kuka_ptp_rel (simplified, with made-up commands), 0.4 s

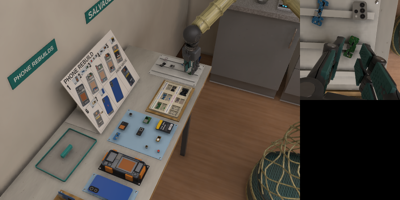R joints 128 26 42 99 -59 -70 -14, 756 -157 897, -6 -14 -99, -90 44 -1, 30. Torso joints 522. Base. Camera 719 1119 1904, 14 -70 -70, -98 -20 0

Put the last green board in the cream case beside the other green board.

PTP_REL {A1 -0.82, A2 -0.34, A3 -0.67, A4 0.24, A5 -0.56, A6 1.37, A7 0.41}
